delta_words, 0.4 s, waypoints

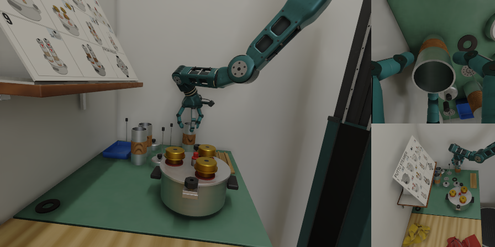R 38 214 871, 0 100 1, -79 1 -62, 66, tips 0 -41 152, 36 21 153, -36 21 153. Base. Camera 341, 2 22 97, 100 -7 0

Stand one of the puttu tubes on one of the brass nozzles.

R right 0 tipaway 0 close 24t500507500i492495499m509495499 B500500500
